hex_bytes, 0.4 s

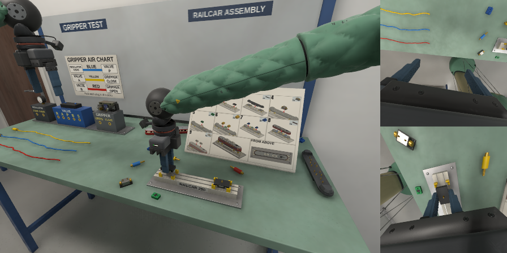R -81 344 473, 0 100 -1, 34 0 94, 25. L -459 107 563, 0 100 0, 89 0 -45, 110. Base. Camera 405, -1 40 92, 100 3 0

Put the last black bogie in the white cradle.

801802845800800800DAD7FE7FA801800800800000800800800
